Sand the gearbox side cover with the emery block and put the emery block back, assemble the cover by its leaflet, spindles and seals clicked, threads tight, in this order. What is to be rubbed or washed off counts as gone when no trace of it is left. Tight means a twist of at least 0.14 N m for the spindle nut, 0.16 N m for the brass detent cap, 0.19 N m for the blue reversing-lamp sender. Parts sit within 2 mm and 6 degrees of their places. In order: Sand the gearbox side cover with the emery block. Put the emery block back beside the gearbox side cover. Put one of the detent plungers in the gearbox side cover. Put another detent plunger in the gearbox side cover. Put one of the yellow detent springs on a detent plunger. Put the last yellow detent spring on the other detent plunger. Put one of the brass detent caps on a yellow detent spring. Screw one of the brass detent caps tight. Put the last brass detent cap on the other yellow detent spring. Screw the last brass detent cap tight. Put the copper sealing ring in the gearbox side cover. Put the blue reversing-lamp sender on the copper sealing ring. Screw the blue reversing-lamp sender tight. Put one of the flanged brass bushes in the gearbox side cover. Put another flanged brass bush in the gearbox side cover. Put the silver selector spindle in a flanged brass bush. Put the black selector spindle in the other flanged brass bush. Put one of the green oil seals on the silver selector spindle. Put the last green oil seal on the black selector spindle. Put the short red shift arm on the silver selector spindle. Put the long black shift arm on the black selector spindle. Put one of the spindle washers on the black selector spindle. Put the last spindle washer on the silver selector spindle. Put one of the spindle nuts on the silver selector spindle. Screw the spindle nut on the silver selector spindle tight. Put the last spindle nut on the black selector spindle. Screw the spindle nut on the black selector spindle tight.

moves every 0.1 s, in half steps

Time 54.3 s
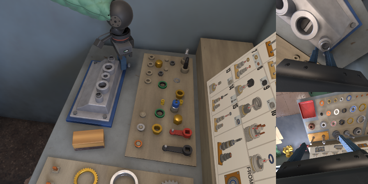C549 R477551199500600500506500600110e429511082 L486641409500600500463500593022e365549427

L493424498
L493412498
L497430497
L502456499
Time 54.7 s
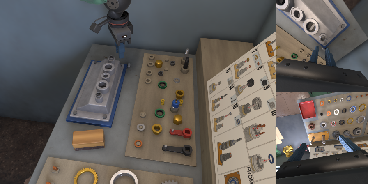C549 R476550199500600500506500600110e429511082 L485626409500600500463500593022e362547428

L502480499
hold
hold
hold
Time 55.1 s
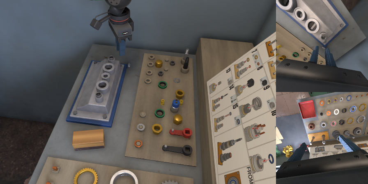C549 R477551199500600500506500600110e429511082 L486624409500600500463500593022e362547428

hold
hold
hold
hold
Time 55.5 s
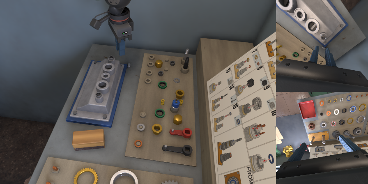C549 R477550199500600500506500600110e429511082 L486624409500600500463500593022e362547428

L496496501500492500497
L493496504500484500500
L491496505500474500500
L490496506500470500500
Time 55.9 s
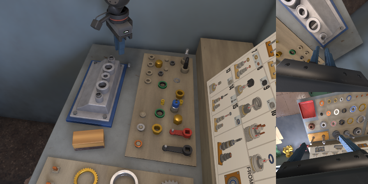C549 R477551199500600500506500600110e429511082 L485624410500600500452500588019e361547428

L491496508500468500500
L492496506500472500500
L493496504500478500500
L494496502500486500500
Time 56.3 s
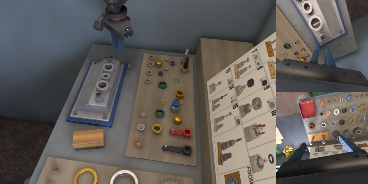C549 R477551199500600500506500600110e429511082 L483624411499600500434500576019e360547428

hold
hold
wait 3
L497522500
L497548500
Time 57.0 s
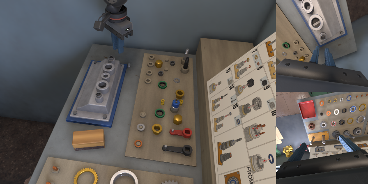C549 R477551199500600500506500600110e429511082 L483624411500600500434500575019e360547428

L498568501
L500572500
L499554498
L497564500
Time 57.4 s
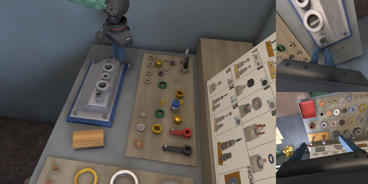C549 R476550198500600500506500600110e429511083 L484634412501600499434501575018e362548428

L497566500
hold
R504500507 L502506506500500500500
L502506506500500500500
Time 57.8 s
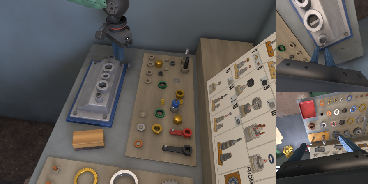C549 R476551198500600500506500600110e430512083 L484634412501600497434503575018e362548428

hold
hold
hold
L500484500504492499500
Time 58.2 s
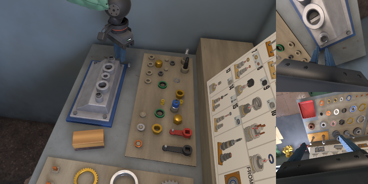C549 R477551199500600500506500600110e429512082 L485636413501600497434503575019e361548428

L512492511503484500500
L519496513501476502500
L520500515501472502500
L516498513503468500500
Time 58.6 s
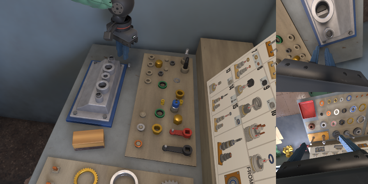C549 R477551199500600500506500600110e429511082 L488635415501600499422501563019e365549427

L508494509503468500500
L505494506503468500500
L507496505502468499500
R499498498 L508500504500468500500
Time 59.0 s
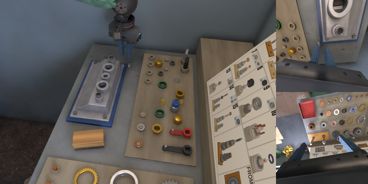C549 R476551199500600500506500600110e429511082 L490635417501600501409500542019e366549427

L508500506500468500500
L508500506501470502500
L505498506503472500500
L501496502502480499500
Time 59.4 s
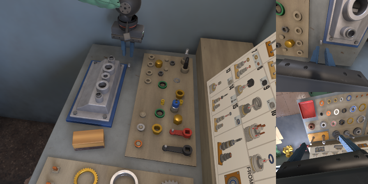C549 R477551199500600500506500600110e429511082 L492636419499600501403499522019e369550427

L500496500500488500500
L500496500500494500500
hold
hold
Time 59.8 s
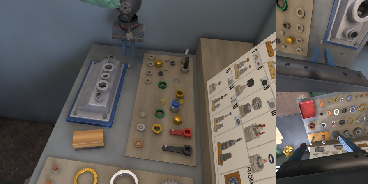C549 R477551199500600500506500600110e429511082 L493636419500600501401499514019e369550426

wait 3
L496496498
hold
L496496498
hold
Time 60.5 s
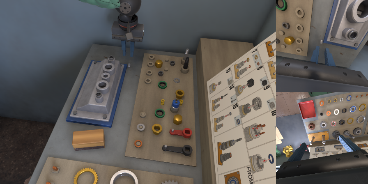C549 R477551199500600500506500600110e429511082 L492636419500600501401500514019e369550427

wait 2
L504506492500500500510
L508514485499500498500
L508516485
L505510488500508500500e526502494
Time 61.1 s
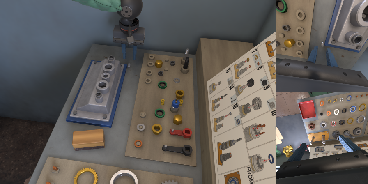C549 R477551199500600500506500600110e429511082 L494638418500600501401500514028e371551426

L502502493500544500500e522500495
L500496497500582500500
L497496500500600500500
L496496498500604500500
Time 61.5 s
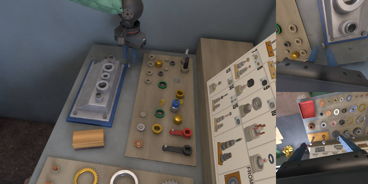C549 R477551199500600500506500600110e429511082 L494640417500600500421500561029e372550426

L497496500500604500500
L499496498500604500500
L499496498500604500500
L497496497500596500500
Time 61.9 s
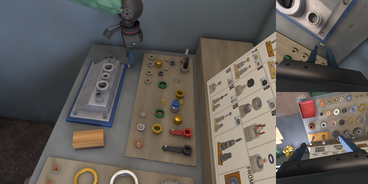C549 R477551199500600500506500600110e429511082 L494640417500600500486500599029e372551426

L497494497500562500500e519496497
L499496498500520500500
hold
hold
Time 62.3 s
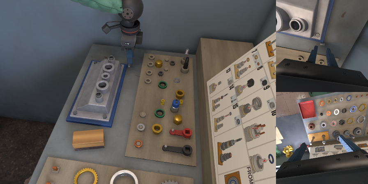C549 R477551199500600500506500600110e429511082 L494640417500600500514500599029e372550426

hold
L496512498500498500500
L496528498
L497532500500498500500
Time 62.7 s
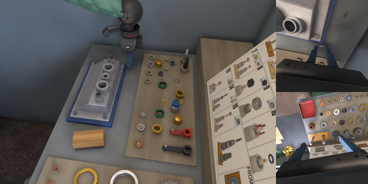C549 R477551199500600500506500600110e429511082 L494644417500600500513500599029e373551426

L497526500
L496520498
L497512497
L499504498
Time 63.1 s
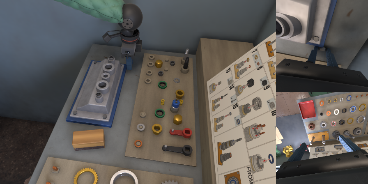C549 R477551199500600500506500600110e429511082 L494649417500600499512501599029e374552425

L499500498
hold
hold
L499494498502498499496
hold
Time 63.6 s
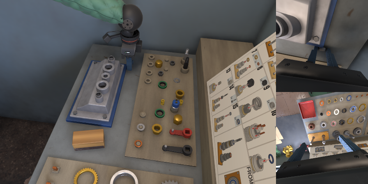C549 R477551199500600500506500600110e429511082 L494649417500600500512500599029e374552425

L497496497500500500500
hold
hold
hold
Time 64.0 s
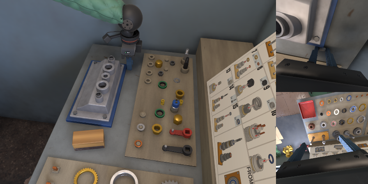C549 R477551199500600500506500600110e429511082 L494649417500600500512500599025e374552425

L497496500500500500496
hold
L499494498500500500496
hold
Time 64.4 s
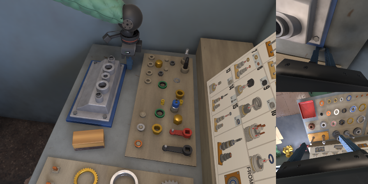C549 R477551199500600500506500600110e429511082 L494649417500600500512500599019e374552425

L499494498
L497482500
L497464497500500500496
L501450489500504500500
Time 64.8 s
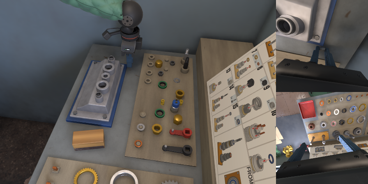C549 R477551199500600500506500600110e429511082 L494646417500600500512500599019e373551426

L508444475502510499500
L519460448500518500500
L533482421500528500500
L538496408500534500500
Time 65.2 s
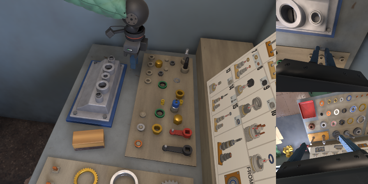C549 R477551199500600500506500600110e429511082 L500638404500600500528500596019e377551425

L539498407500534500500
L535496408500534500500
L533498409500534500500e566508476
L530508420500528500500
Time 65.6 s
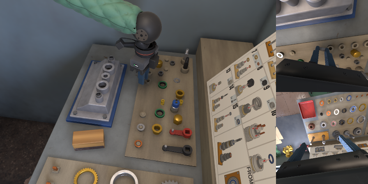C549 R477551199500600500506500600110e429511082 L508639385500600500551500586019e388553421

L524518435499522498500
L513530463499514498500
L503532487
L499524498500500500500
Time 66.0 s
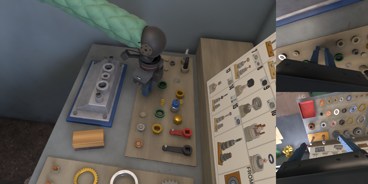C549 R477551199500600500506500600110e429511083 L511645378500600499558500581019e394555418

L497514500
hold
hold
L499496498
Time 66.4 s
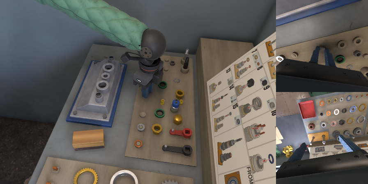C549 R477551199500600500506500600110e429511082 L511647378500600499558500582019e395556418

hold
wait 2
L497496500500500500510
L499494498500500500507
hold
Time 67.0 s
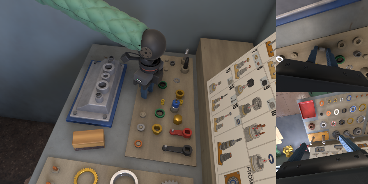C549 R477551199500600500506500600110e429511082 L511648378500600499558501582029e395556418

L497496497
L496488498
L497474500
L499466498
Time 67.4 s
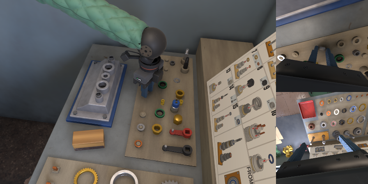C549 R477551199500600500506500600110e429511082 L511645378500600499558501582026e394556418

L497470497
L499480498500476500500
L499490498502436499500
L499496498500408500500e513500494
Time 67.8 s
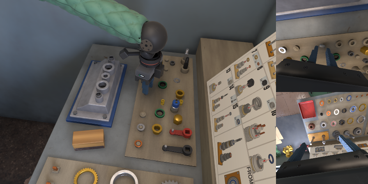C549 R477551199500600500506500600110e429511082 L511641378500600500538500592026e394555419

L497496497500398500500
L499494498500396500500
L499496498500396500500
L497496500500394500500e515506493
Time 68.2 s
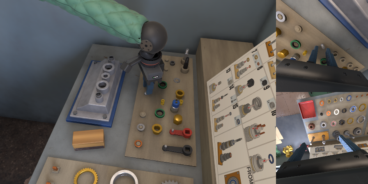C549 R477551199500600500506500600110e429511082 L511641378500600500472500596026e394555419

L496498498500396500500
L497496497500420500500
L497496497500462500500
hold
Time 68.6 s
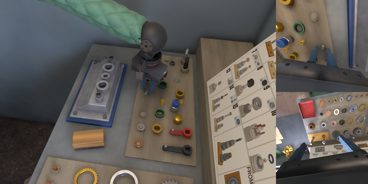C549 R477551199500600500506500600110e429511082 L511642378500600500419500559026e394555418

hold
L499496498500500500500
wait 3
L498496501494500505495
L500496503486500509500
